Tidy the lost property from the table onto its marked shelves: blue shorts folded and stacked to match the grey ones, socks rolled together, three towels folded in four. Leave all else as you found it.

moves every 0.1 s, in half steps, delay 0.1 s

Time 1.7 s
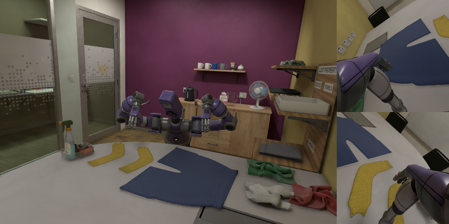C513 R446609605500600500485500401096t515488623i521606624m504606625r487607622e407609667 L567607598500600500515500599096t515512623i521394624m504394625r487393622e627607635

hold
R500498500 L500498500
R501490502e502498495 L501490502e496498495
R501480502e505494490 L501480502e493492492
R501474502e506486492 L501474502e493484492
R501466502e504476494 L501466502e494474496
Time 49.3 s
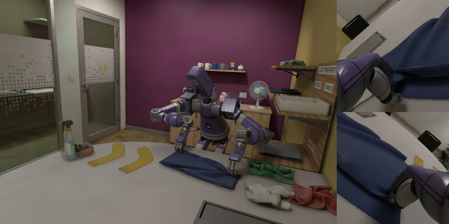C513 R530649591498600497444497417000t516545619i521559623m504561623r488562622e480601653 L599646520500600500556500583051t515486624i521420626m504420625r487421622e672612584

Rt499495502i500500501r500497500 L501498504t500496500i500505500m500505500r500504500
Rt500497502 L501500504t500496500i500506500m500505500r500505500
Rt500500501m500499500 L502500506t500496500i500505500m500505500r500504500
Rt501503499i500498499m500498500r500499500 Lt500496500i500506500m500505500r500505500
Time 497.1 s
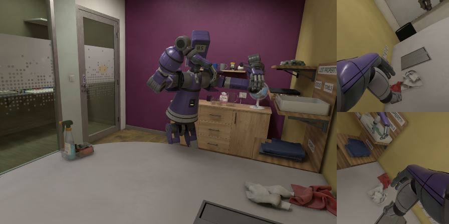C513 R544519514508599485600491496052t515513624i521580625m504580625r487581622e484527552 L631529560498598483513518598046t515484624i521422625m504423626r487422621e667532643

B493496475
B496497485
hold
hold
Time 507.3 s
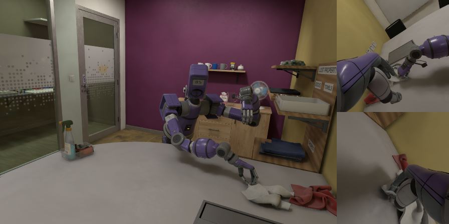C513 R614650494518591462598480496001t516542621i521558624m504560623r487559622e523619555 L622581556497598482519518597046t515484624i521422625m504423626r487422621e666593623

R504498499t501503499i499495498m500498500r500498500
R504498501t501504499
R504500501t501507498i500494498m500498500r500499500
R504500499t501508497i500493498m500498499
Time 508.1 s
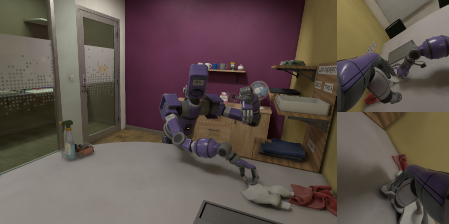C513 R616650494517591462598480496000t516542622i521557625m504557624r487556622e525618555 L622581556497598482519518597046t515484624i521422625m504423626r487422621e666593623

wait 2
Ri499491497
Rr500499500
R500500500t501511496
Rm500498499
hold
Ri499490496
hold
R498496501r500499500
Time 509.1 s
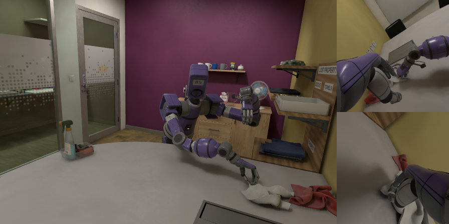C513 R616650494518591462598480496000t515543622i521557625m504555624r487553622e525618555 L622581556497598482519518597046t515484624i521422625m504423626r487422621e666593623

R491488505
R486478507i499490497m501498500
R482476509
R482474510t502511496
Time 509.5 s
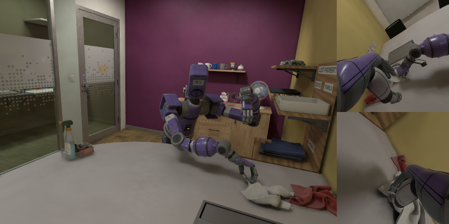C513 R614647495518591462598480496000t515543622i521556625m504555624r487552622e523618555 L622581556497598482519518597046t515484624i521422625m504423626r487422621e666593623

R482476510i499490496m500497499
R478474510502500499500t502512495r500499500
R466472512504498499500
R454468514506496498500e452496491
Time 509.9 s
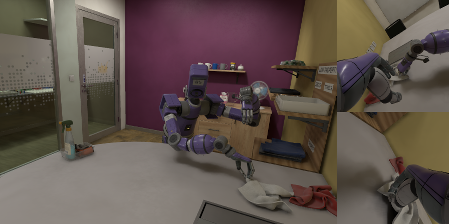C513 R609641498518591462598479496000t514543622i521556625m504555624r487552622e518618554 L622581556497598482519518597046t515484624i521422625m504423626r487422621e666593623

R448466516508496497500t503513495i500490496m500497499
R450466515508496499500t503517493i499487495m500496498
R450468514508496499500t504521491i499485494m500494498
R450466514508496497500t504524488i499483493m501493497
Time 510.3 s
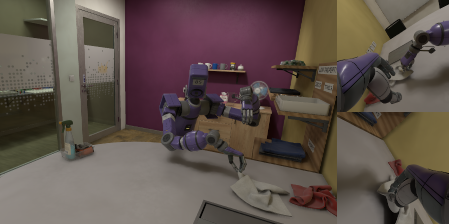C513 R599634501520592467598478498000t514543622i521555625m504554624r487551622e508618553 L622581556497598482519518597046t515484624i521422625m504423626r487422621e666593623

R448466514508496497500t505528485i499480491m501492496
R448466516508496499500t506531481i498478489m501490495r500499500
R448468516508496499500t505532481
R448468514506496498500t505531482
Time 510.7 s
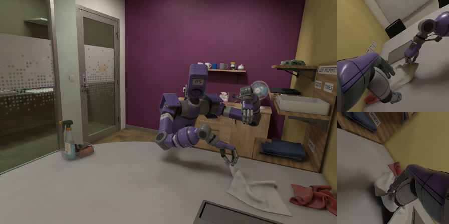C513 R588627505523593473597476500000t515545622i521554625m504554624r487551622e498617552 L622581556497598482519518597046t515484624i521422625m504423626r487422621e666593623

R448466514506496498500t506530483i498479490m501491496
R450466514508496499500t505527486i499482492r500499500
R450468515508496499500t505524488i498484493m500493497
R456470513506498498500t505525487i499483492m500492496
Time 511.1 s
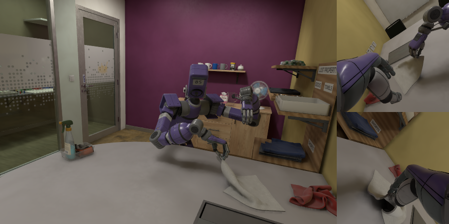C513 R577619509525594478597475501000t514544622i520553625m504554624r487550622e489615553 L622581556497598482519518597046t515484624i521422625m504423626r487422621e666593623

R475484507504498499500t506522490i502485494m500493497
Rt506520491i503487495m501494498
Rt505517493i503488496m501495498
Rt504515494i499490496r500499500
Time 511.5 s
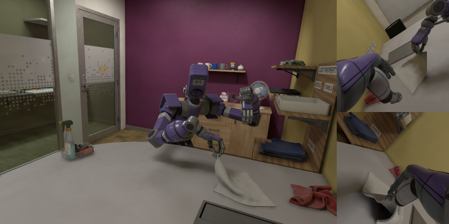C513 R572616510526594480597474502000t513543623i521554625m503554625r487549622e485614553 L622581556497598482519518597046t515484624i521422625m504423626r487422621e666593623

hold
Ri499489496
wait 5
B499499495
B496497483
R498500501 L498500501 B492495468
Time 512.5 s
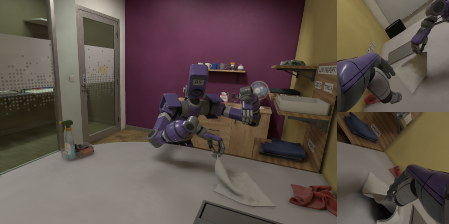C513 R572616510525595480597474501000t514542623i522553625m504554625r487548622e484614554 L621581556497598482520518596046t515484624i521422625m504423626r487422621e665593622

B489494455
B486492444
B484491434
B482490428
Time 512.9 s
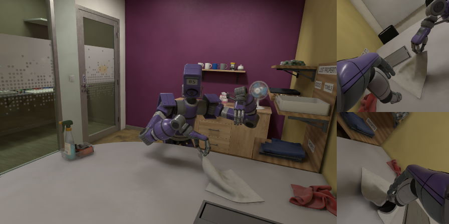C513 R549617511523595477596474489000t514542624i522553625m504554625r487548622e468614565 L604582550495598483531518593046t515484624i521422625m504423626r487422621e656593611

B482490426
B482490425
B483491429
B484491434
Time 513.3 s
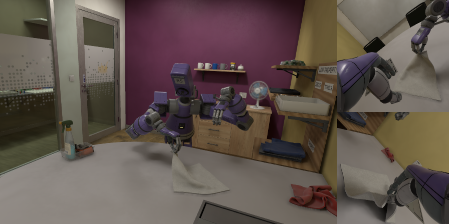C513 R510616519517594472591474469000t514542624i522553625m504554625r487548622e443614589 L572581545491598485551518584046t515484624i521422625m504423626r487422621e636593593

B486492443
B489493455
B492495467
B495498481
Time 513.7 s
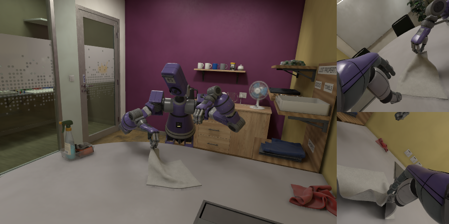C513 R481616531512594470585474454000t514542624i522553626m504554625r487548622e427614612 L547581546489598486565518574046t515484624i521422625m504423626r487422621e618593582

hold
hold
hold
hold
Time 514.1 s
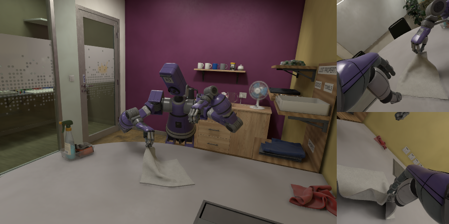C513 R476616534511594469583474451000t514542624i522553626m504554625r487548622e425614617 L542581547488598487567518572046t515484624i521422625m504423626r487422621e615593581

hold
hold
hold
R502476499505508496500 L509512490504500505500
R504452499511516494500 L519522483507498508500t500499500m500501500r500501500
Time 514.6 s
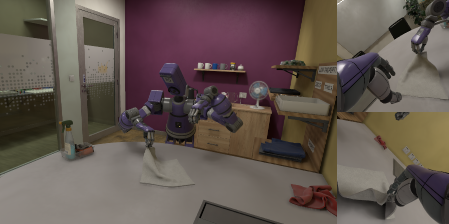C513 R476617534511595469583474451000t514542624i522553626m504554625r487548622e425614617 L542581547488598487567518572046t515484624i521422625m504423626r487422621e615593581

R507442495514520491500 L525526481510498509500i500501500
R507444495514520491500 L524528479510498511500
R505444496512520492500 L522528479508498512500
R505442496512520492500 L522528479508500510500t500499500i500501500m500501500r500501500
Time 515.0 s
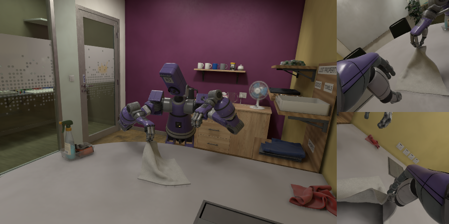C513 R477606534513596476574475438000t514542624i522553626m504554625r487548622e426608612 L547587543481598493565518574045t515483624i521423625m504424626r487423621e619598585

R506442498514520491500 L524526479508500510500t501495499i500502500m500502499
R504444499514520493500 L522528479510498511500t500499500m500501500r500501500
R503444497513520493500 L522528479510498511500t500496500i500502500m500502500
R505444496512520492500 L522528479510498511500t500501500m500501500r500501500
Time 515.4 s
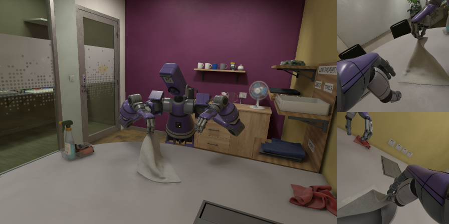C513 R478594533516597484562477425000t514542624i522553626m504554625r487548622e427600607 L551593539474596499563518575040t515480624i521425625m504425625r487424621e622602590

R506446494511522488500 L519532481509498514500
R507448489508524487500 L513536483512498517500t500501500i500499500r500502500
R507452489506524487500 L509538484512498517500i500501500
R505454490506524487500 L509538482513498519500t500499500m500501500r500502500
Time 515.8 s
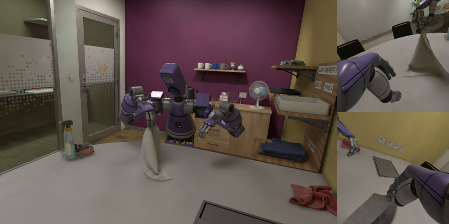C513 R480582532522597488547479415000t514542624i522553626m504554625r487548622e430593603 L555599535464593507560518578040t515481624i521426625m504426625r487425621e624607594

R505452490507524485500 L509540482513498519500t500496500i500502500
R507452489507524485500 L509538482513498519500t500498500m500502500r500501500
R507450489506526487500 L509540482513498519500t500497500i500501500m500501500
R505452490506526487500 L511540483513498519500t501492499i500505500m500502500r500501500
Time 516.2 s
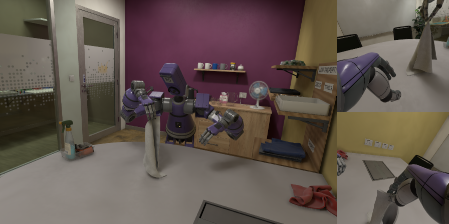C513 R481571530531594489529479407000t514542624i522553626m504554625r487548622e433587600 L556607532451586516557518580036t515478624i521427625m504427625r488427621e624613597

R505452490505524485500 L509538484513498519500t500499500i500500501m499500500
R505454490506522487500 L507536485512500517500t500496500i500502500m500502500
R504472494504514492500 L505522490508500510500t499504501i500499500m500500501
hold
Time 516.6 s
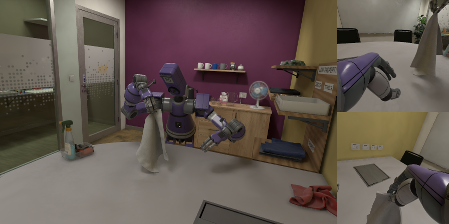C513 R483561528538592487510482402000t514542624i522553626m504554625r487548622e436580597 L557615529440577523554517582031t516475624i521429626m504428625r488427621e622618598

R500500500 Lm500499500
L500500500
hold
hold
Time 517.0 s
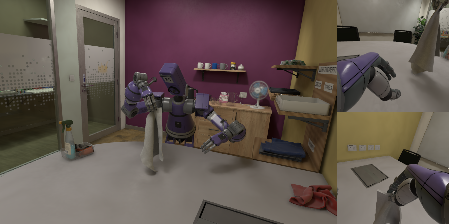C513 R483560527539591486507482402000t514542624i522553626m504554625r487548622e436579597 L557616528439575524554517583034t515477625i521429625m504428625r488427621e621619598

hold
hold
hold
hold
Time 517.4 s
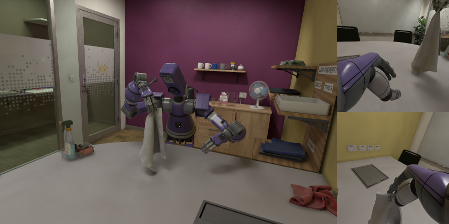C513 R483560527539591486507482402000t514542624i522553626m504554625r487548622e436579597 L558616528439575524554517583034t515477625i521429625m504428625r488427621e621618598

hold
hold
hold
hold
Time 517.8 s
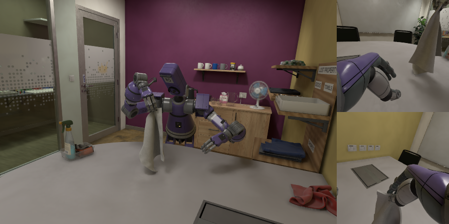C513 R483560527539591486507482402000t514542624i522553626m504554625r487548622e436579597 L558616528439575524554517583034t515477625i521429625m504428625r488427621e621618598

hold
hold
hold
hold
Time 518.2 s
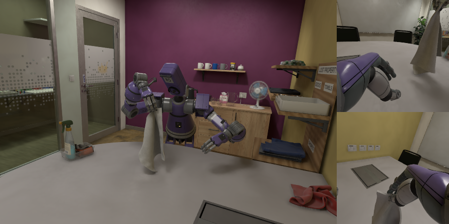C513 R483560527539591486507482402000t514542624i522553626m504554625r487548622e436579597 L558616528439575524554517583034t515477625i521429625m504428625r488427621e621618598

hold
hold
hold
hold
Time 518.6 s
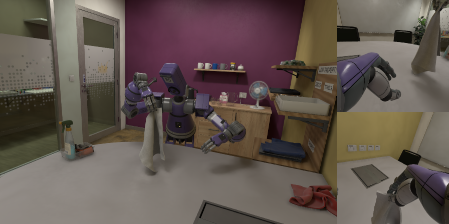C513 R483560527539591486507482402000t514542624i522553626m504554625r487548622e436579597 L558616528439575524554517583034t515477625i521429625m504428625r488427621e621618598

hold
hold
hold
hold
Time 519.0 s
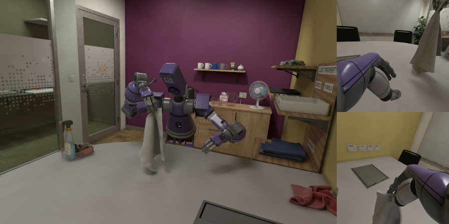C513 R483560527539591486507482402000t514542624i522553626m504554625r487548622e436579597 L558616528439575524554517583034t515477625i521429625m504428625r488427621e621618598

hold
hold
hold
hold
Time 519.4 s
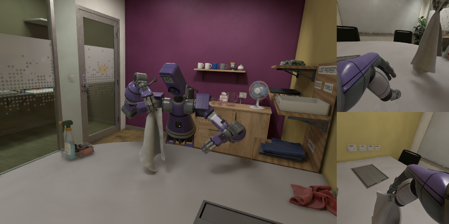C513 R483560527539591486507482402000t514542624i522553626m504554625r487548622e436579597 L558616528439575524554517583034t515477625i521429625m504428625r488427621e621618598

hold
hold
hold
hold
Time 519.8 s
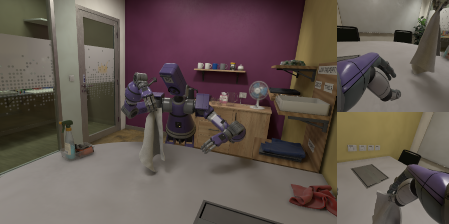C513 R483560527539591486507482402000t514542624i522553626m504554625r487548622e436579597 L558616528439575524554517583034t515477625i521429625m504428625r488427621e621618598

hold
hold
hold
hold
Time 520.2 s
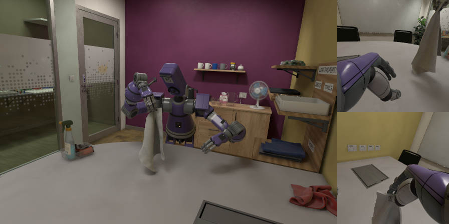C513 R483560527539591486507482402000t514542624i522553626m504554625r487548622e436579597 L558616528439575524554517583034t515477625i521429625m504428625r488427621e621618598

hold
hold
hold
hold
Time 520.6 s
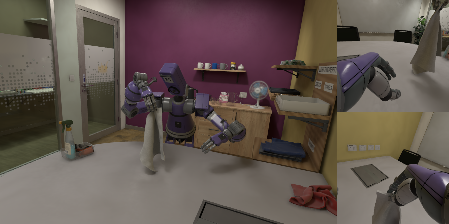C513 R483560527539591486507482402000t514542624i522553626m504554625r487548622e436579597 L558616528439575524554517583034t515477625i521429625m504428625r488427621e621618598

hold
hold
hold
hold
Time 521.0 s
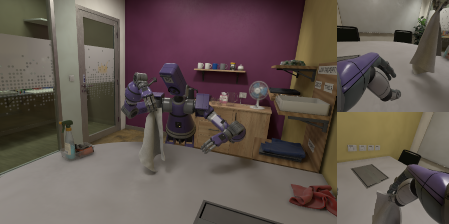C513 R483560527539591486507482402000t514542624i522553626m504554625r487548622e436579597 L558616528439575524554517583034t515477625i521429625m504428625r488427621e621618598

hold
hold
hold
hold
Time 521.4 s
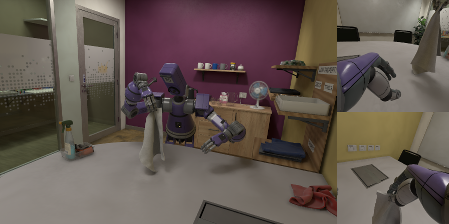C513 R483560527539591486507482402000t514542624i522553626m504554625r487548622e436579597 L558616528439575524554517583034t515477625i521429625m504428625r488427621e621618598

hold
hold
hold
hold
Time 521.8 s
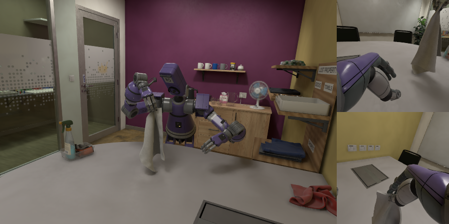C513 R483560527539591486507482402000t514542624i522553626m504554625r487548622e436579597 L558616528439575524554517583034t515477625i521429625m504428625r488427621e621618598

hold
hold
hold
hold
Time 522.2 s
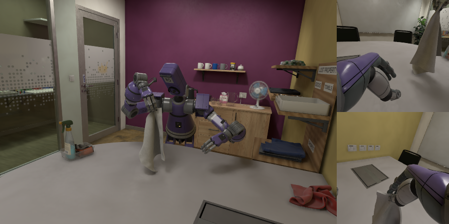C513 R483560527539591486507482402000t514542624i522553626m504554625r487548622e436579597 L558616528439575524554517583034t515477625i521429625m504428625r488427621e621618598

hold
hold
R503498503497490503500 L497498503501498502500
R505496507494478506500 L493496505504498505500
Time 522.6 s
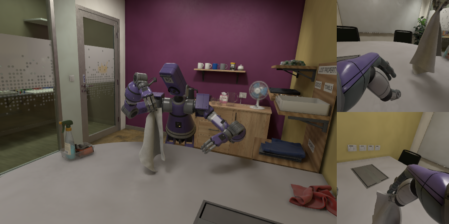C513 R483560527538591486508482402000t514542624i522553626m504554625r487548622e436579597 L557616528439575524553517583034t515477625i521429625m504428625r488427621e621618598

R505494509492472507500 L491496505506498506500
R505494507492472507500 L489496506506496506500
R506494506492472507500 L489496506506496506500
R507494508494474506500 L491494505506498504500
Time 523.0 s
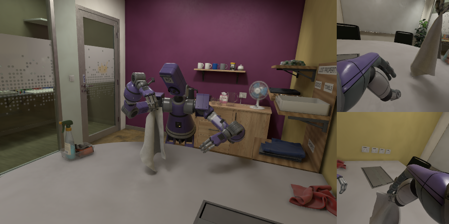C513 R484559529536593488528477407000t514542624i522553626m504554625r487548622e437579597 L555615529435572525551516585034t515477625i521429625m504428625r488427621e621619599

R507494508492474507500 L493496505506498506500
R505494509492474507500 L491496505506496506500
R505494509492472507500 L491496505506496506500
R505494509492472507500 L491494505506496504500
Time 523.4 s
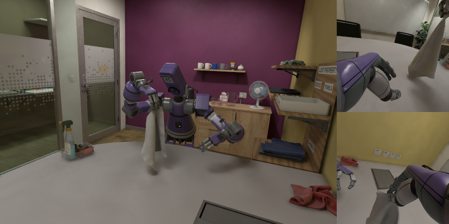C513 R485558531533594490547474416000t514542624i522553626m504554625r487548622e438578596 L553614531431568527548514587034t515477625i521429625m504428625r488427621e621620600

R507494508492474507500 L491496505506498504500
R507494508492474507500 L491496505505498507500
R505494509492474507500 L491496505505496507500
R505496507494474506500 L491496505506496506500
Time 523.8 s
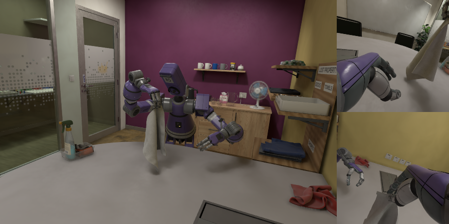C513 R487557533530595490565473429000t514542623i522553626m504554625r487548622e440576595 L551613532428563528546512588034t515477625i521429625m504428625r488427621e621621600

R507494508494474506500 L492496507506498506500
R507494508493472509500 L491496505506498504500
R505494509491472510500 L491496505506496504500
R505494509492474507500 L491496505506498504500
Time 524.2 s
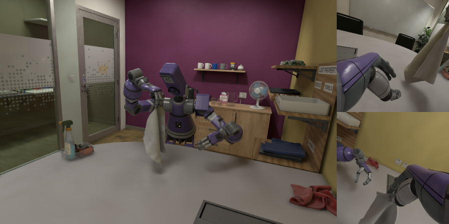C513 R488555534526596491579473445000t514542623i522553626m504554625r487548622e442573594 L550612533425560529543510590034t515477625i521429625m504428625r488427621e621622601

R504496505495484504500 L495498504504498505500
hold
hold
hold
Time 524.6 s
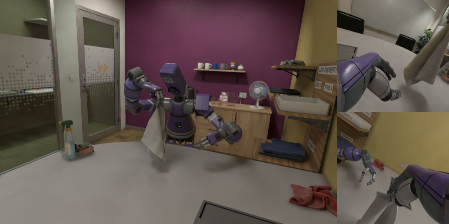C513 R488555535524596490585474454000t514542623i522553626m504554625r487548622e444571593 L549611534423557530542509590034t515477625i521429625m504428625r488427621e621623602

hold
L500500500
hold
hold
